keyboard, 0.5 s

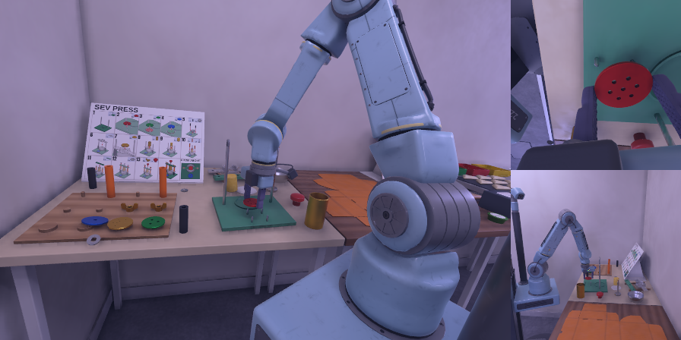R 38 279 588, -1 100 -2, -56 1 83, 54. Base. Camera 351, 3 30 95, 99 -10 0

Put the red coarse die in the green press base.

> d18 f10 w3 i1 e1 x5
